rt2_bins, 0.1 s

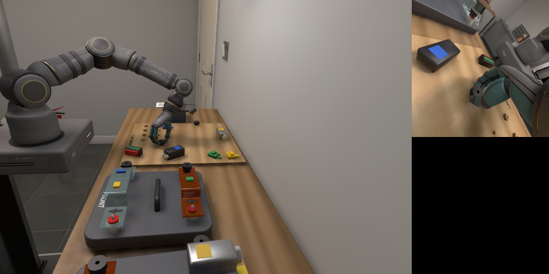R 448 72 29, 0 1 -100, -86 -50 0, 20, tips 13 22 104, 20 55 105, 5 56 105. Base. Camera 484 -784 424, 14 91 -40, 99 -13 5

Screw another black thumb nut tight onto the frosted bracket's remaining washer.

0 127 123 135 128 128 135 238 128 128 128 128 128 128 128 128 128 128 128 128
